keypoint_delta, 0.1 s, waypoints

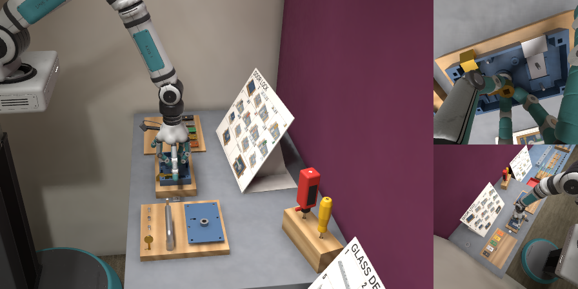R -125 819 1263, 1 100 0, 91 -1 42, 16, tips 0 -15 146, 109 -35 133, 10 14 146, -10 13 147, -111 -36 130. Base. Camera 1713, 1 51 86, 100 -2 0

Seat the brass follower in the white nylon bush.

R501506496514500505488500492t500519488i500500500m490486491r510486490l501500501 B500500500
